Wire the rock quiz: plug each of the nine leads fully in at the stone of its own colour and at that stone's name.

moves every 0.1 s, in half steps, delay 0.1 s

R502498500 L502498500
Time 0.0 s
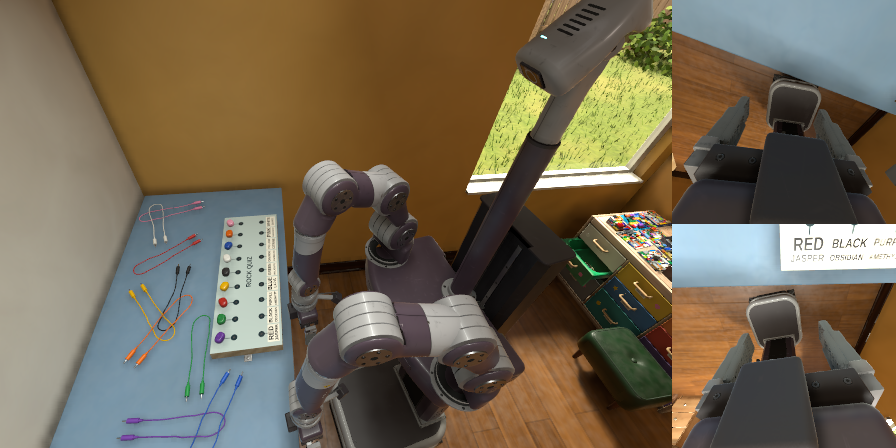C545 R489727368500600500469500595094e504602377 L494732303499600500469500595094e518610307

R500490516500506500500
R499476543500516498500
R494460572500530500500
R493450595499540504500
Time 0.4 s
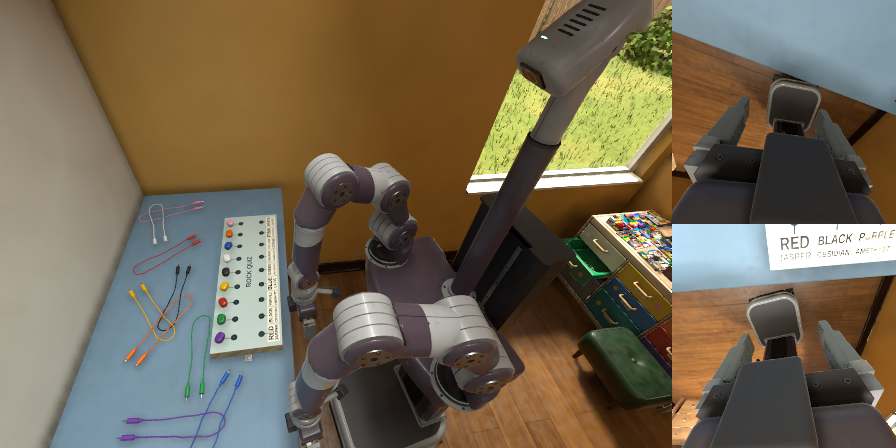C545 R489722376500600500480500598094e505598384 L494732303499600500469500595094e518610307

R493446605497546512500
R492444609496550520489
R492442609499552524500
R491440611500554527485
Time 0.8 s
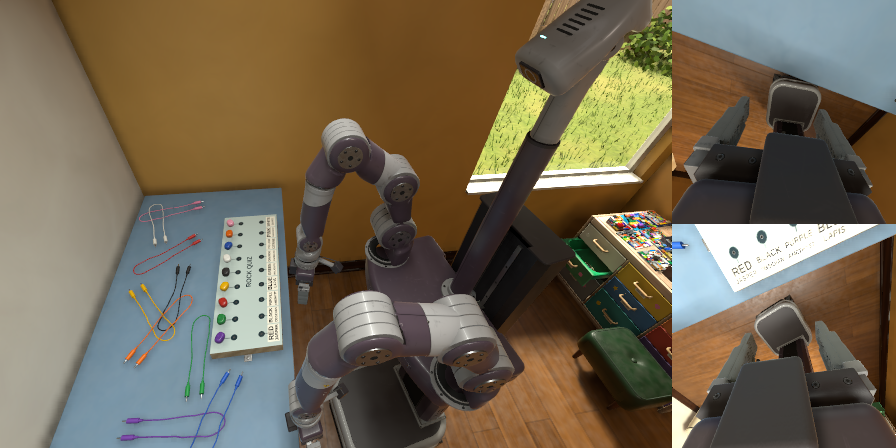C545 R487711398487599498514504599083e515588401 L494732303499600500469500595094e518610307

R491440613503554525500
R488438616505554524490
R490436619507552522500e588486520
R490434619508550520500e565482511 Le500500500
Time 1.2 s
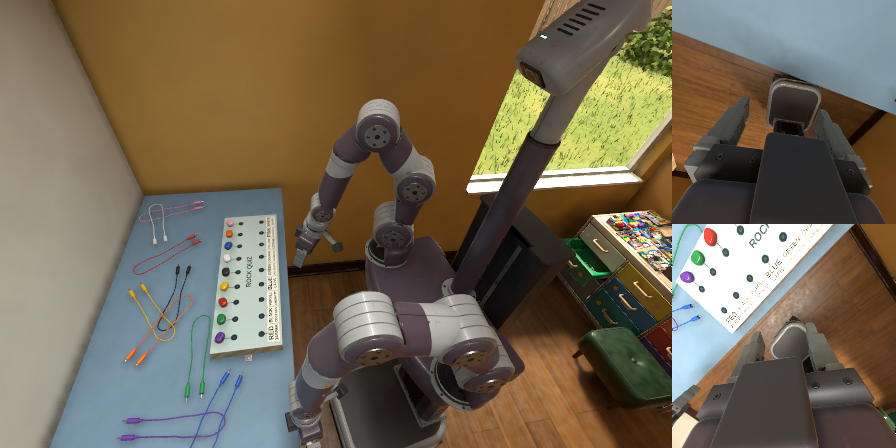C545 R485701418473596506546507589060e529584408 L494732303499600500469500595094e518610307

R490434619510546519500e552484506
R489434621512542519500
R492434619513536517500
R492434619513532515500
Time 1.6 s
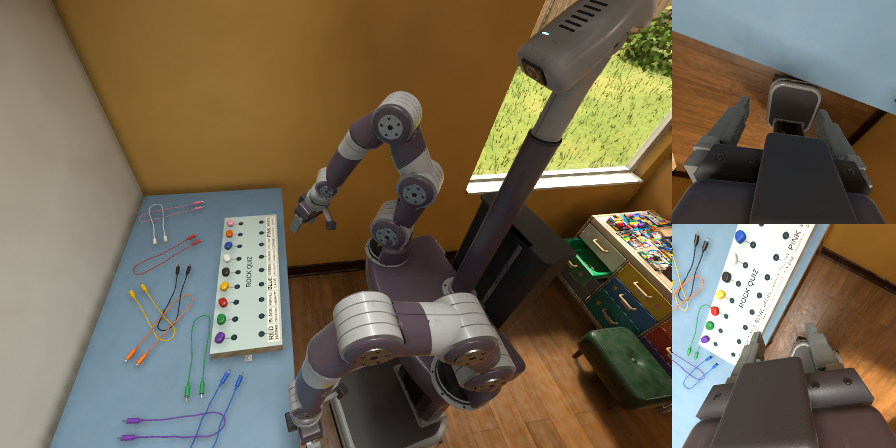C545 R482687444464590523571511569060e539579411 L494732303499600500469500595094e518610307

R492436615513526513500
R493438611511522513500
R497446596510516510500
R500458574508512508500
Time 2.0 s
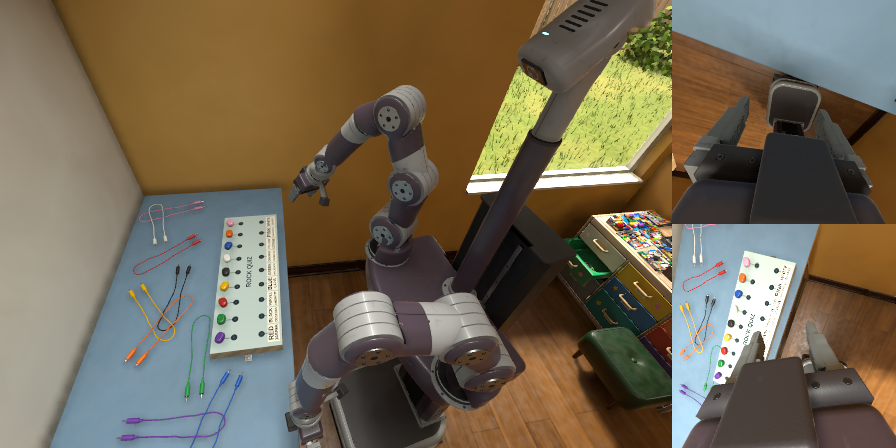C545 R480677464461585534580513559060e539577413 L494732303499600500469500595094e518610307

R502474546
R503486521
hold
hold
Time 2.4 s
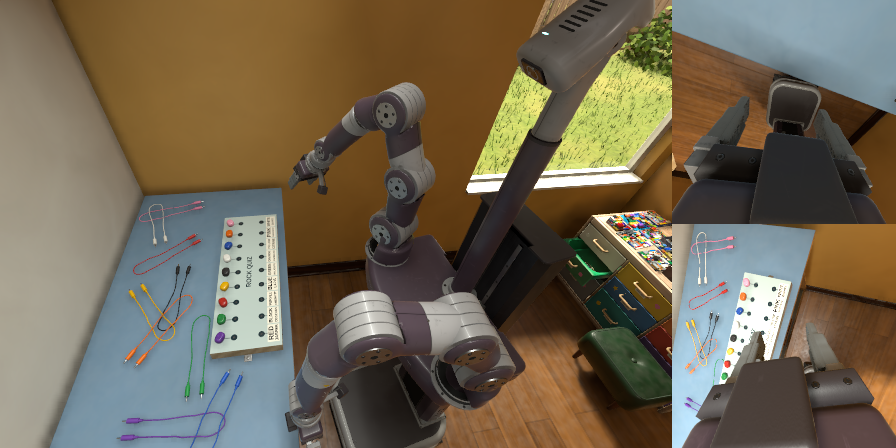C545 R480672471460584538582513556060e539576414 L494732303499600500469500595094e518610307

hold
hold
hold
R504498499
hold
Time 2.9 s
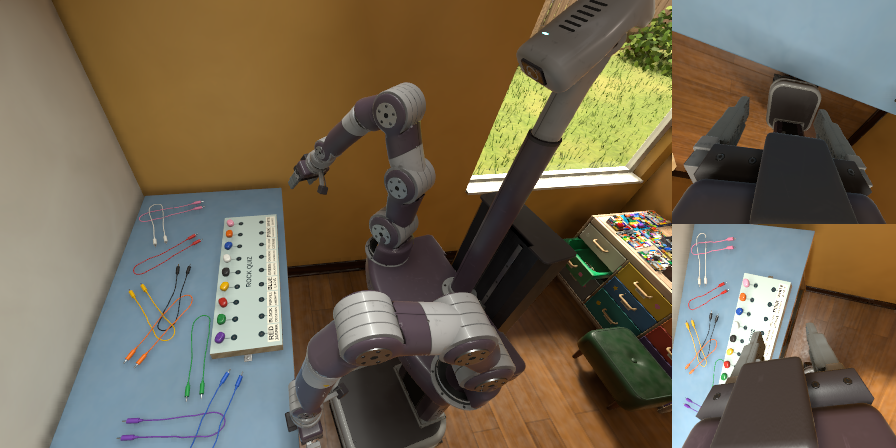C545 R480672472460583538582513556060e539576414 L494732303499600500469500595094e518610307

hold
L502496500
L502478500
L502456498
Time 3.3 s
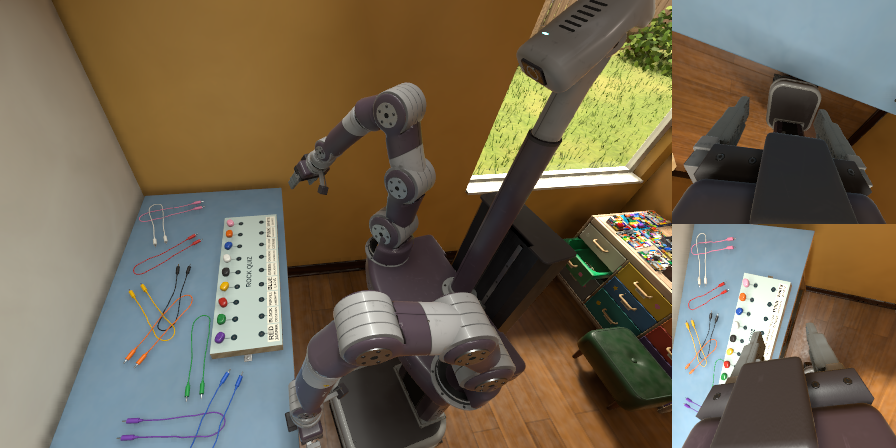C545 R480672471460583538582513556060e539576414 L494732303499600500469500595094e519608307

L502434498
L502420498
L502414500
L500414500
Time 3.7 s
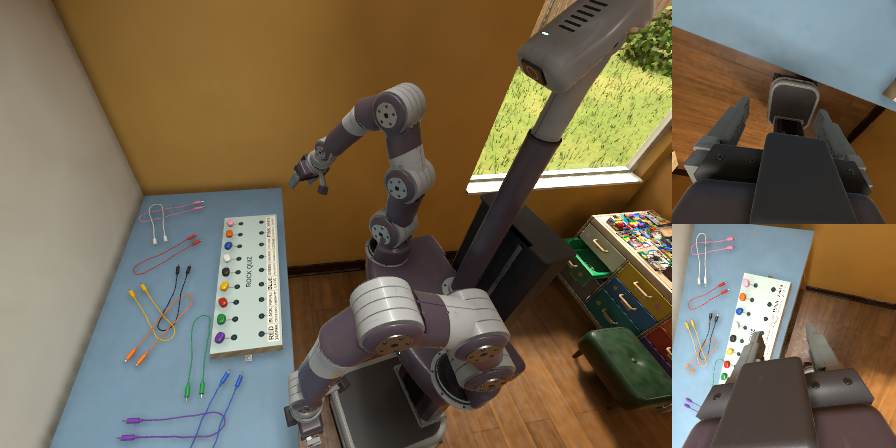C545 R480672472460583538582513556060e539576414 L494718303499600500469500595094e528597308

L502416500
L502422498
L502438498
L502456498
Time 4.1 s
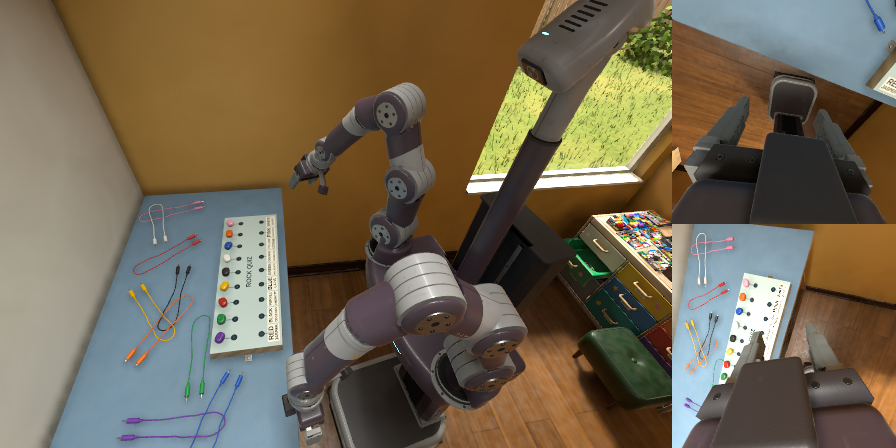C545 R480672472460583538582513556060e539576414 L494701303499600500469500595094e538588310

L500476500
hold
hold
L502500498
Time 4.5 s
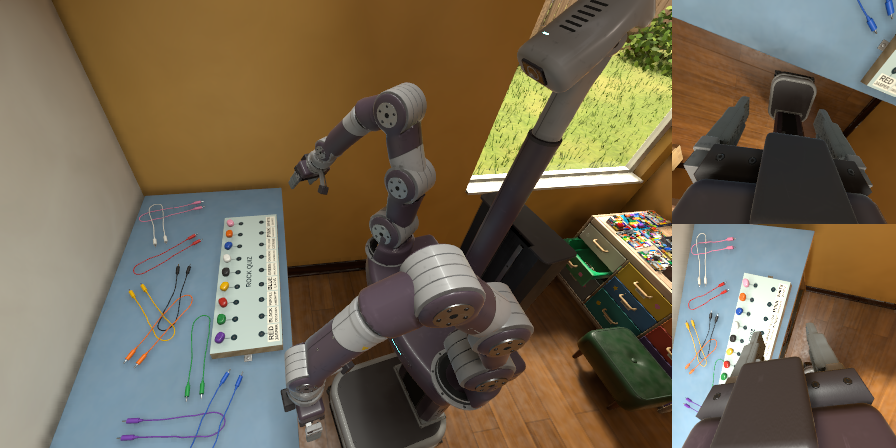C545 R480672472460583538582513556060e539576414 L494697304499600500469500595094e539587310

hold
hold
L502498498
hold
L502498498
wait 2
L502498498 B501499498
B503496492
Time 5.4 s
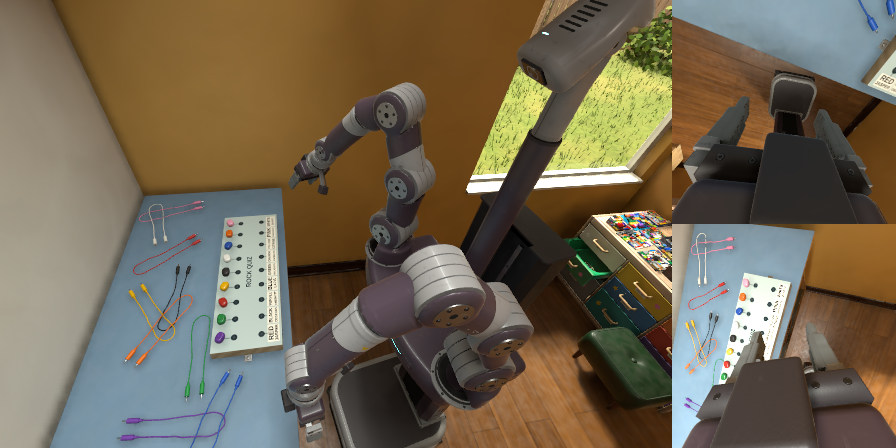C545 R480672472460583538582513556060e539576414 L494697303499600500469500595094e539587310

R502498500 B507491482
B511486472
L497500504 B515481462
B518476453
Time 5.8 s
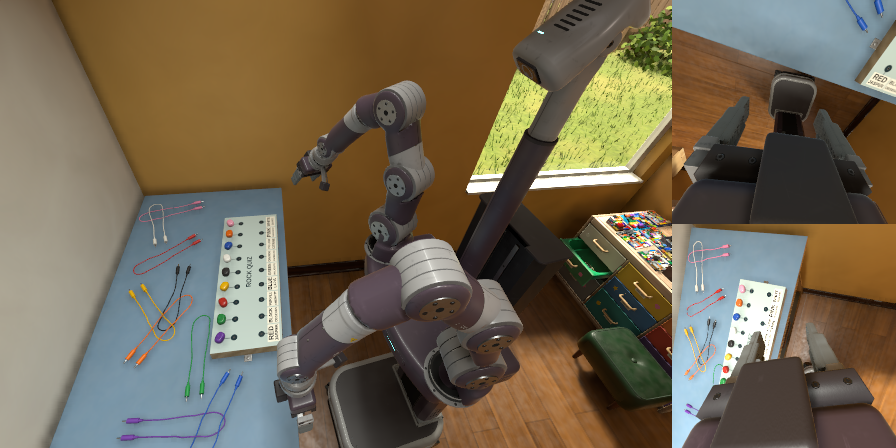C545 R482672478462583540584513552060e538576418 L489697309499600500473500596094e534587314

B521471445
B524468439
B526465432
B527462426
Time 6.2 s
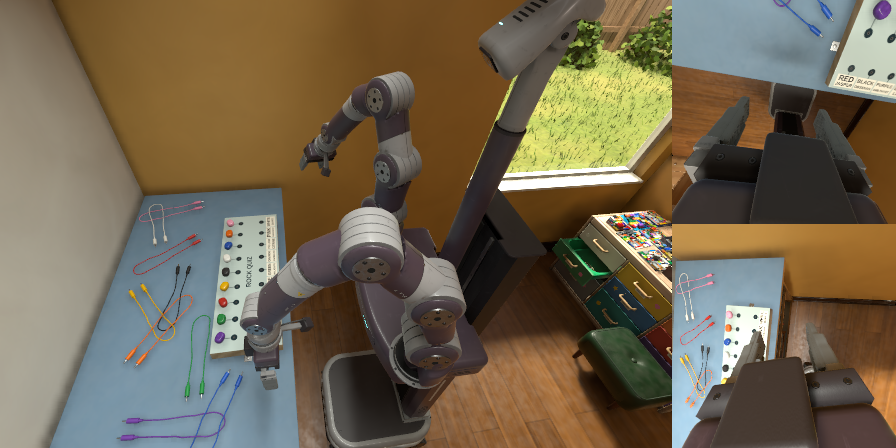C545 R490672503470583546592513536060e535576437 L467697336499600500491500600094e509587336

B528459422
B530458419
B531457417
B531456416
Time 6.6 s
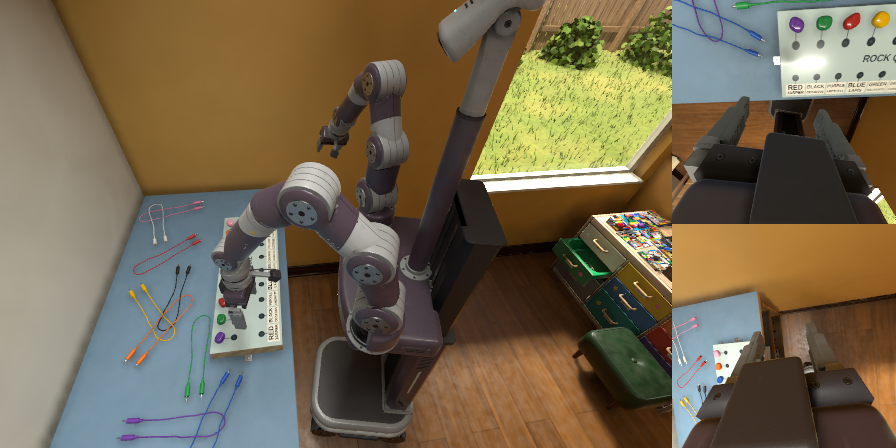C545 R508672533481583552598513514060e536576458 L446697376499600500514500599094e487587366

B530456417
B530457418
B529459421
B528461425
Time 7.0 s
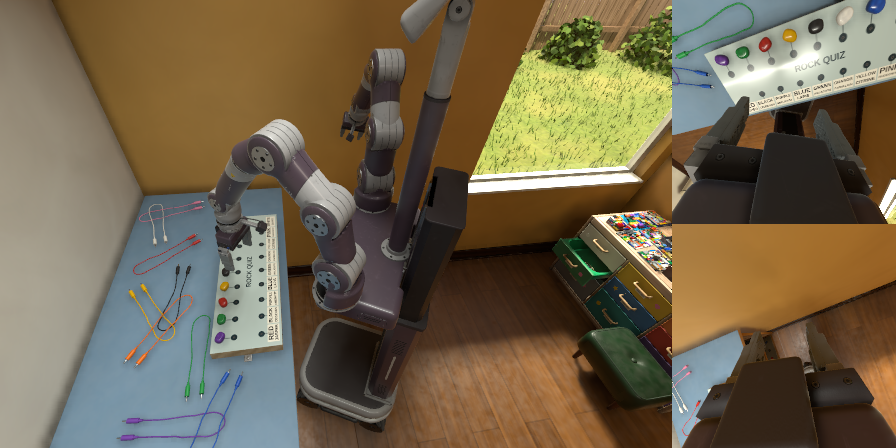C545 R533672559494583555599513490060e543576479 L435697421500600500538500593094e473587402

B526464430
B524467435
B521470442
B519474451
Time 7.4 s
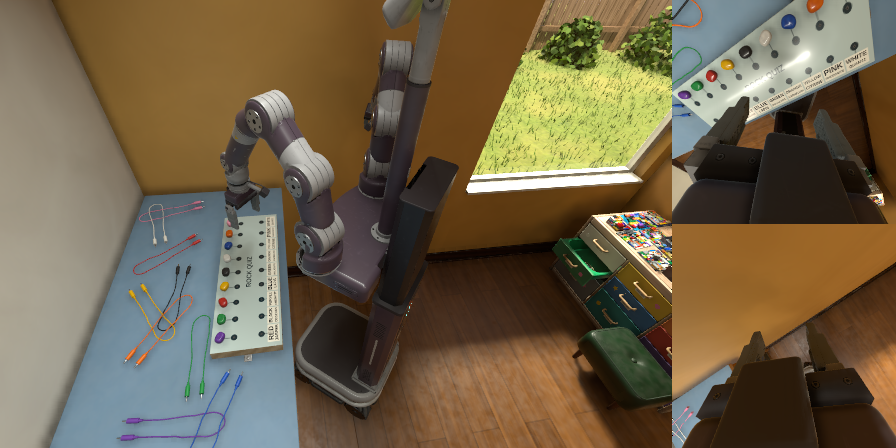C545 R558672576505584555595513471060e551576495 L435697460500600500555500583094e469587432

B516479459
B512484468
B509489478
B505494488
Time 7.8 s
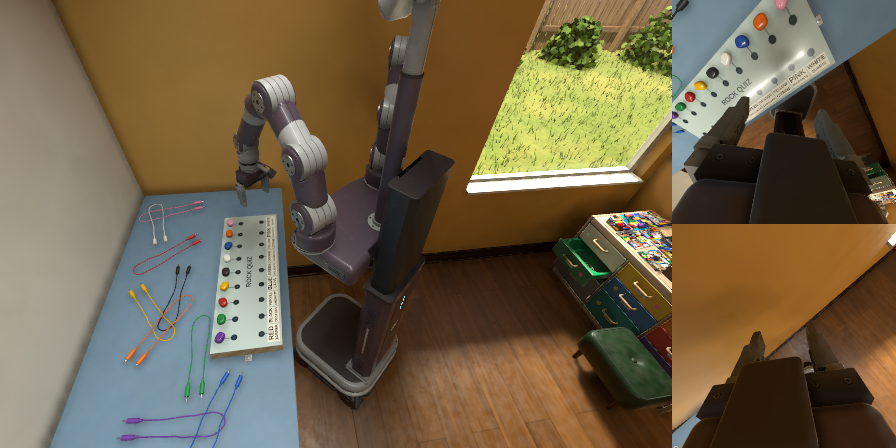C545 R574673583511584554591513460060e557576502 L439697482500600500564500577094e468587447

hold
hold
hold
hold
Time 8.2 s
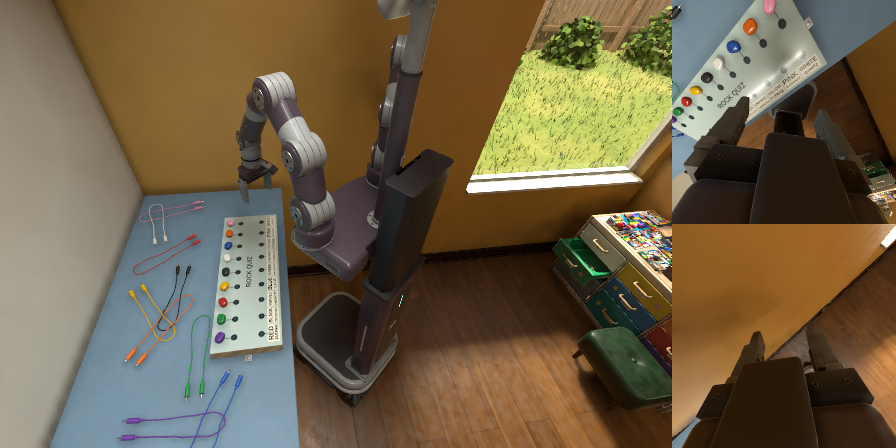C545 R576672583512583554590513459060e557576502 L439697484500600500565500576094e468587448

hold
hold
R500506497e500508500 L500506497e500508500
R500518497e500522500 L500520497e500522500
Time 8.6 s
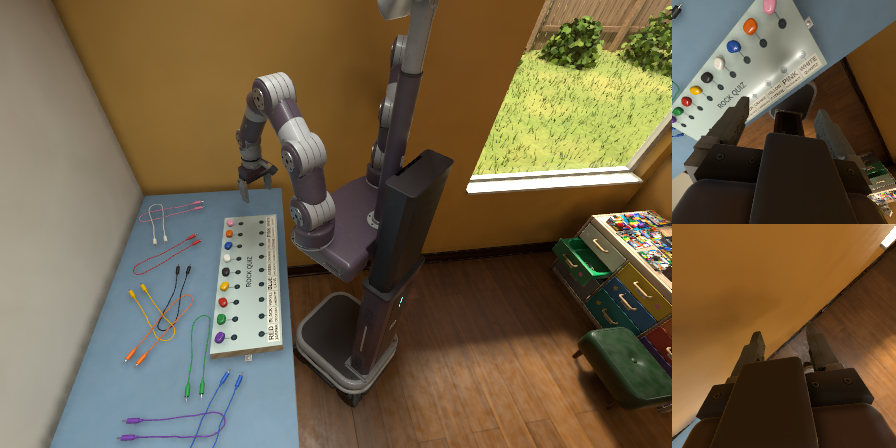C545 R576672583512583554590513459060e557577503 L439697484500600501565500576094e468587448

R500534497e500536500 L500536497e500536500
R501546499e502544504 L501548499e497546503
R501554499e503546508 L501554499e496548504
R500548497e502544504 L500548500e497546503
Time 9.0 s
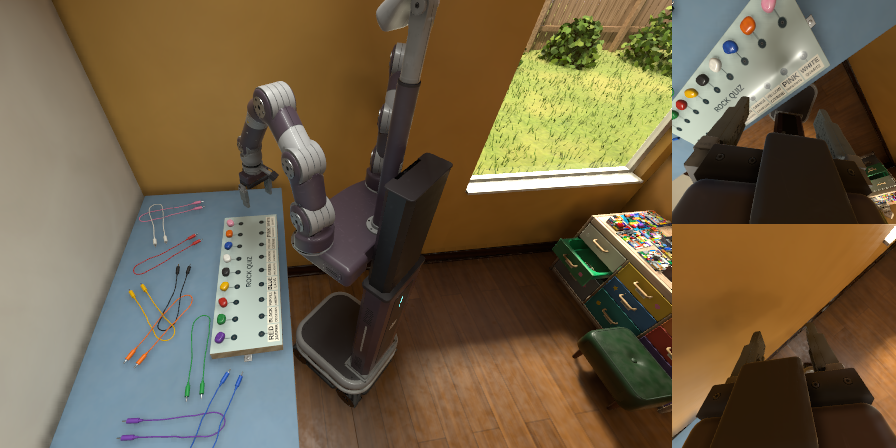C545 R576681583512583554590513459060e558585504 L439706484500600500565500576094e468596449

R500542497e500542500 L499542499e500542500
R500538497e499542499 L500540497e501542499
R500540497e500544500 L500540497e500542500
R500538500e499544499 L500540497e501542499
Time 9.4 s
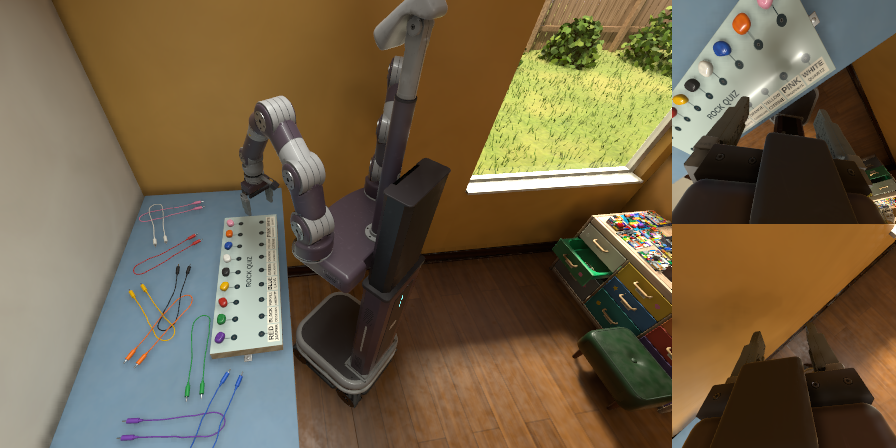C545 R576691583512583554590513459060e558594504 L439715484500600501565500576094e467605449

R500532500e498542493 L500534497e504540496
R500522497e498534490 L501522499e506530494
hold
hold
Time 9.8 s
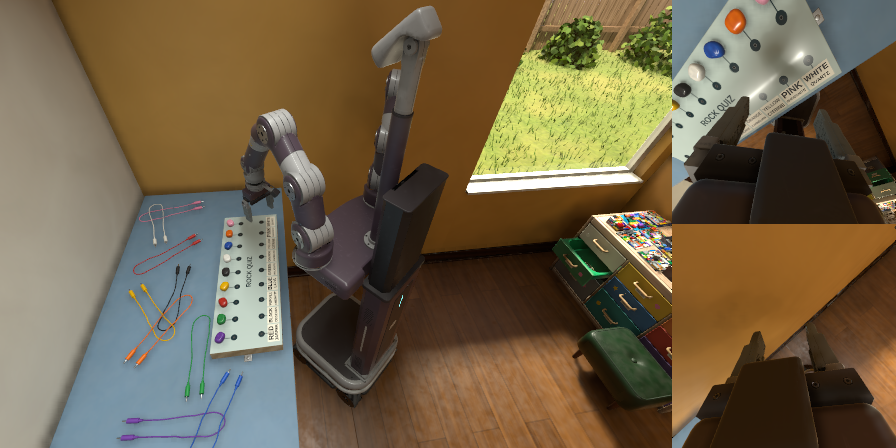C545 R576697583512583554590513459060e557601502 L439721484500600501565500576094e468611448

hold
hold
hold
E505500
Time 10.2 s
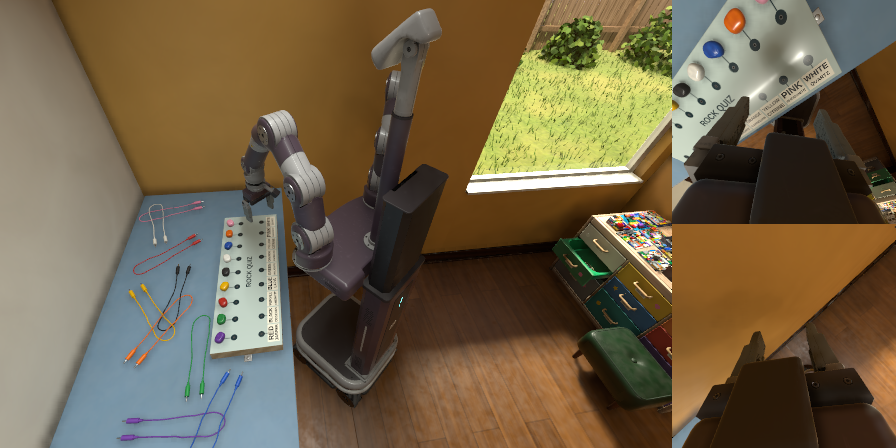C545 R576697583512583554590513459060e557601502 L439721484500600501565500576094e468611449

E523502
E554504
E588507
E618509
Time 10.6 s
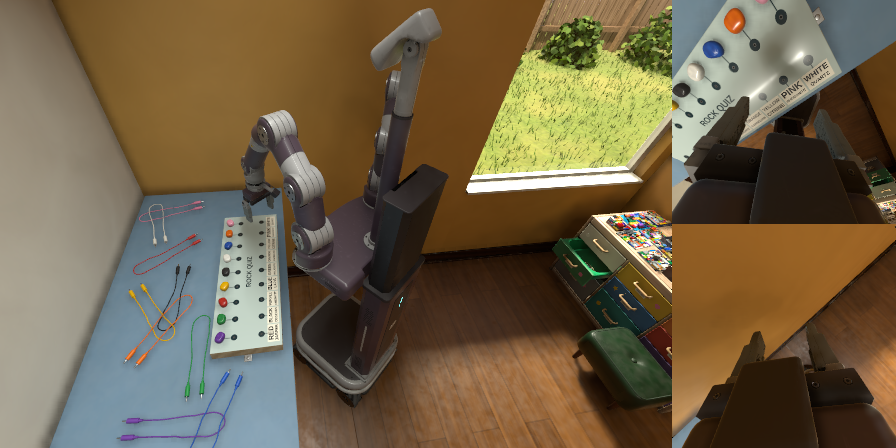C545 R576697583512583554590513459060e557601503 L439721484500600501565500576094e468611449

E637510
E643510
E634510
E613508
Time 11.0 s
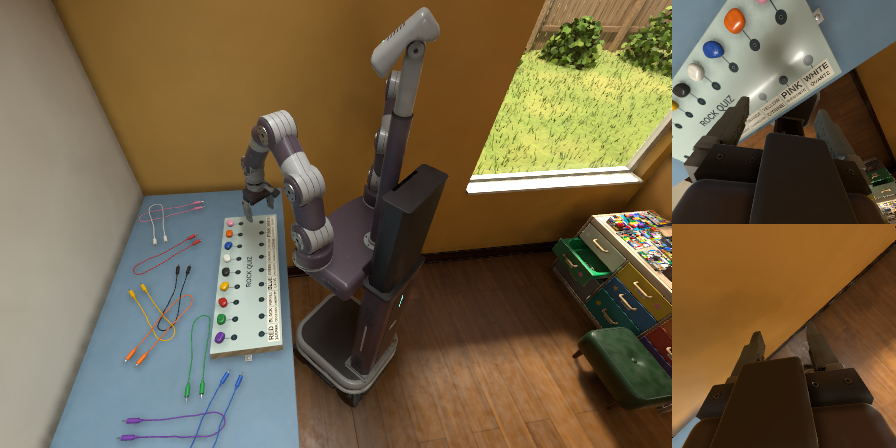C545 R576697583512583554590513459060e557601503 L439721484500600501565500576094e468611449

E580506
hold
hold
hold
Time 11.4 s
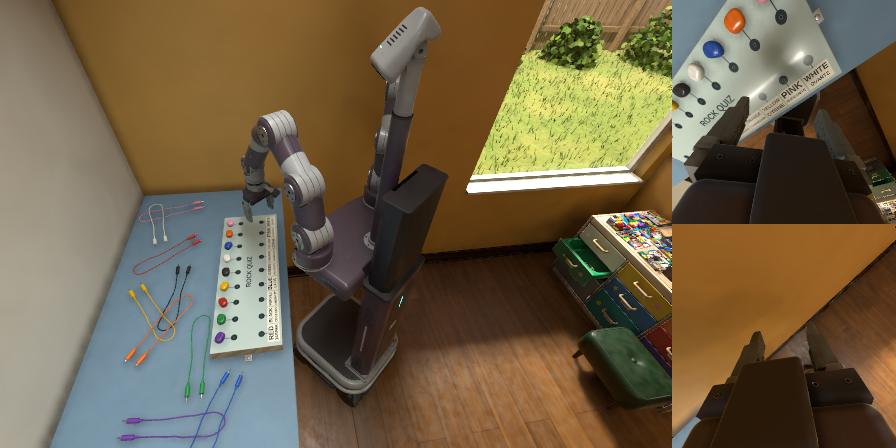C545 R576697583512583554590513459060e557601503 L439721484500600501565500576094e468611449

hold
hold
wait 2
L493502468495504497500
L485506433489508493500
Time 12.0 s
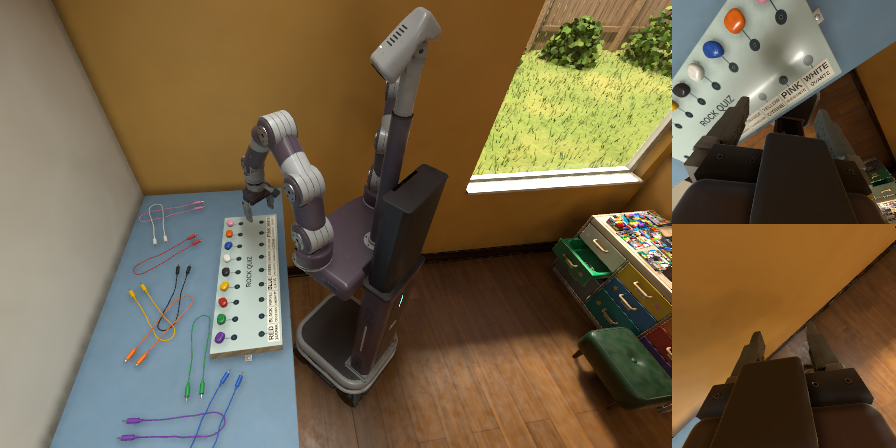C545 R576697583512583554590513459060e557601503 L439721483500600500566500575094e468611449

L478508401486510491500
L474510381484512490500
L474510373480514489500
L474512371478516489500
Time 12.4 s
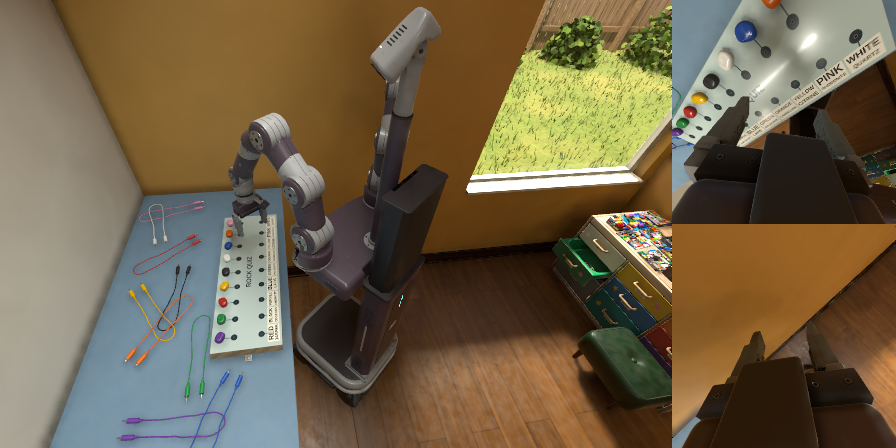C545 R576697583512583554590513459060e557601503 L433724459507599488572503569094e462611441

L474512371478514489500
L472512373477514491494
L472510373477514491500
L472510373477516491491
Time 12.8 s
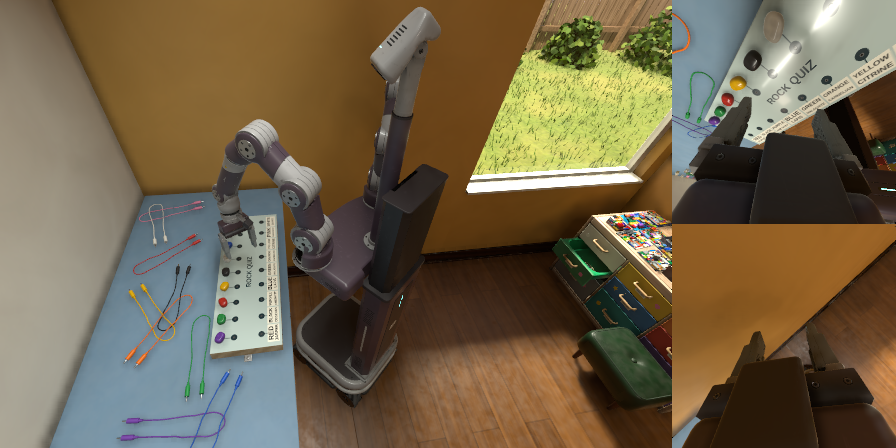C545 R576697583512583554590513459060e557601503 L427726433513595473579506560088e455613434

L474510371478516489500
L474510371478514489492
L472512373477514491500
L472512373477516491491
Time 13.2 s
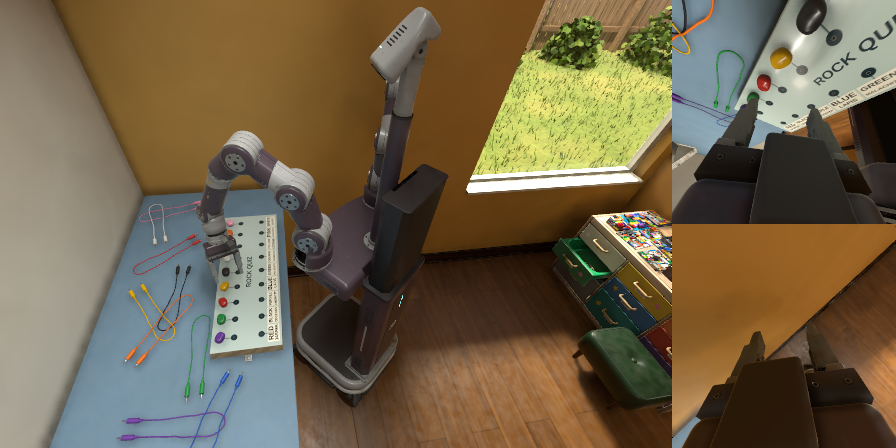C545 R576697583512583554590513459060e557601503 L422729406517589459586507551071e446618426

L472510373477516491500
L472510373477516491500
L474510373478516489500
L473510375478516489500
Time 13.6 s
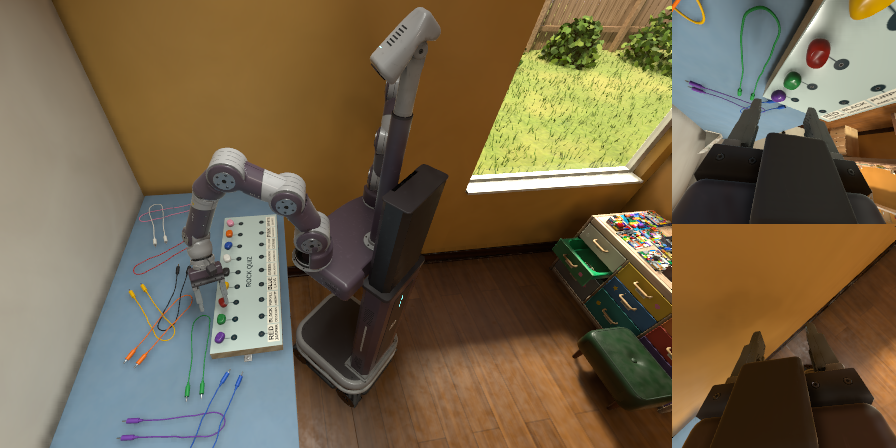C545 R575697583512583554590513459060e557601503 L416732380519581445591506541062e439625415

L471510374477516491500
L471510374477516491497
L473510375477516491500
L471510374477516491500
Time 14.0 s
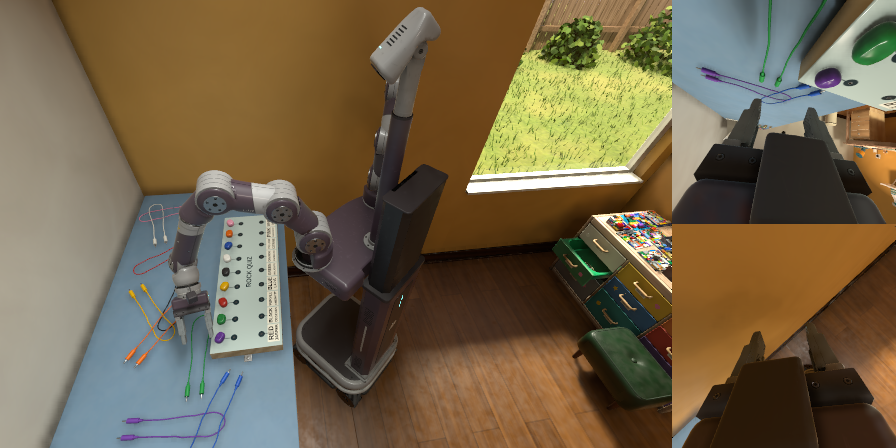C545 R575697583512583554590513459060e557601503 L410734354519571432595504530059e433634403

L472514379477516491500
L476518390478516489500
L483526422483512492500
L491530457488508497500
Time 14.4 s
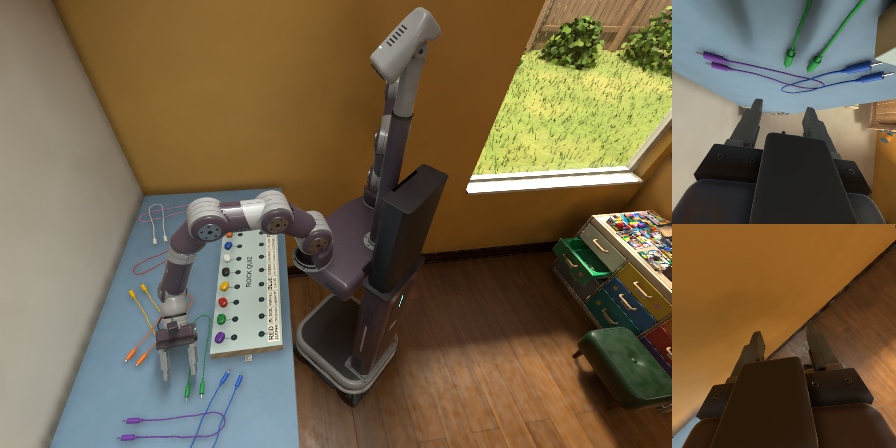C545 R575696582512583554590513459060e557601503 L405738332517560422598500521059e429646392

L495520485
L498506498
L500500502500502500500
hold
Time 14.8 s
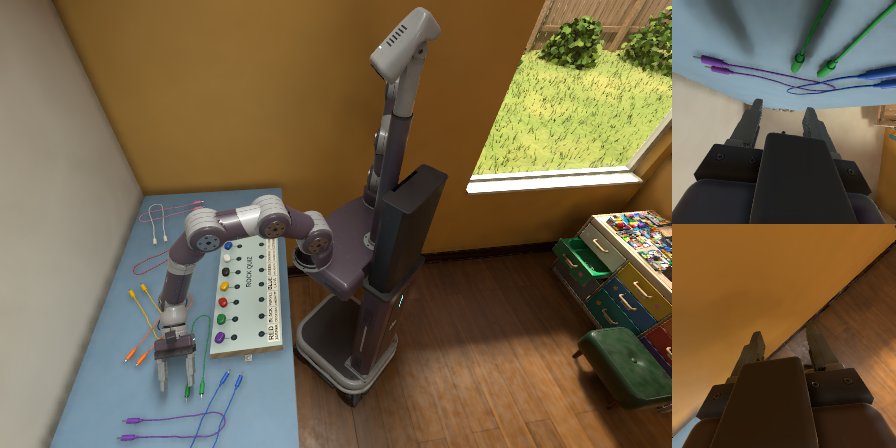C545 R575697583512583554590513459060e557601503 L405741330515558420598500519059e428649391

hold
L502498500
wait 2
L503496503
hold
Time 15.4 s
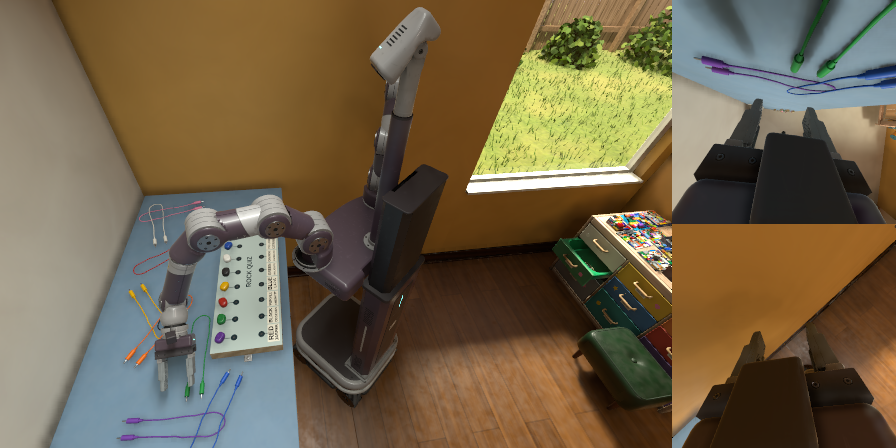C545 R575697583512583554590513459060e557601503 L405741330515558420598500519059e428649391

L502498502
hold
hold
L505518507498500500469
L509540514
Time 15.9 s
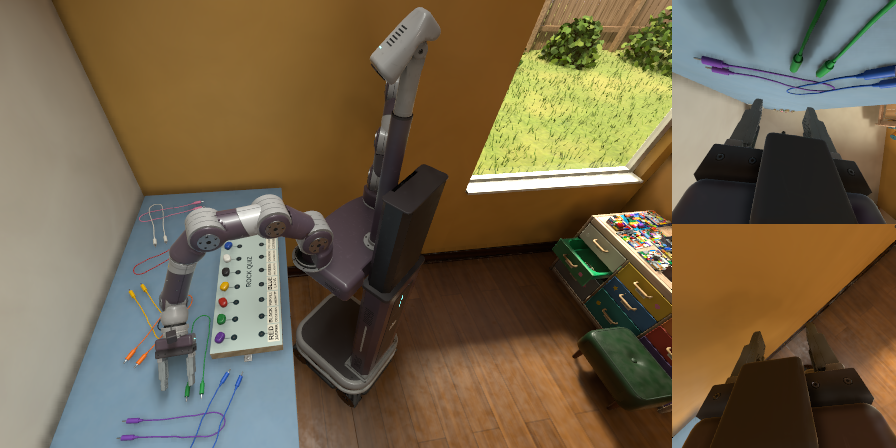C545 R576697583512583554590513459060e557601503 L405741330515558420598500519059e428649391

L507552514
L504550509
L503540505
L503528503
